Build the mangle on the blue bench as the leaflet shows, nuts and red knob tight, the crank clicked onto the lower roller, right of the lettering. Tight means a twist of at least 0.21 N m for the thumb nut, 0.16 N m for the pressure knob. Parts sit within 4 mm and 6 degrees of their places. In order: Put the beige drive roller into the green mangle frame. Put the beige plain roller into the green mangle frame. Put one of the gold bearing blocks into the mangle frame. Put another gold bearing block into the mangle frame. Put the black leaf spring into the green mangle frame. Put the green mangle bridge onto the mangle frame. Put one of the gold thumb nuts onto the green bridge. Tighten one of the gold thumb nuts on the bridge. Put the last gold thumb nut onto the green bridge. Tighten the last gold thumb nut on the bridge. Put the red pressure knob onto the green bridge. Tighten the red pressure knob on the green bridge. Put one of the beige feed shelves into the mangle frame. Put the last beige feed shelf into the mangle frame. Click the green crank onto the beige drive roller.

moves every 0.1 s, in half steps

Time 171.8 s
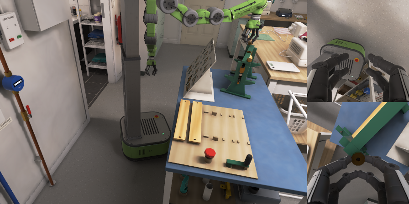C534 R670610619498600499402498482022t519482646i518520647m482506642r482495642e598567604 L501738734499598479591510540040t518528647i518473647m482473647r482527647e498631684

R520500492500620500500t500516494i500477491m500492497r500508497
R518500488500620497500t500515494i500478491m500493497r500506497
R516500484500620497500t500513495i500478492m500494497r500505497
R514500480501620498500t500511496i500480493m500496498r500504498
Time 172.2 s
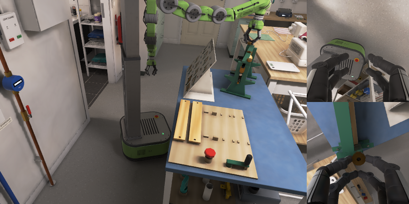C534 R674610618498600500417498555022t518483646i518521647m482506642r482494642e601564603 L501738734499598479591510540040t518528647i518473647m482473647r482527647e498631684

R509500477501620498500t500510496i500481494m500497499r500503499
R506500475498620499500i500482494m500498499r500502499
R501500474500618500500
R498500474500618500500t500509496i500482494m500498499r500502499
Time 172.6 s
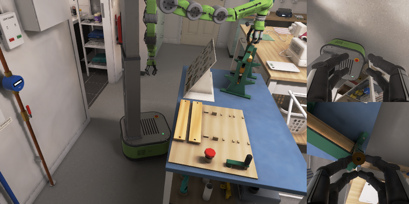C534 R676610614499600501488499599022t519483646i518521647m482506643r482493642e602565601 L501738734499598479591510540040t518528647i518473647m482473647r482527647e498631684

R493500475498620499500
R487500476498620499500t500510496m500497499r500503499
R485500480500620500500t500512496i500478493m500495498r500505498
R481500482500620500500t500514495i500477491m500493497r500507497
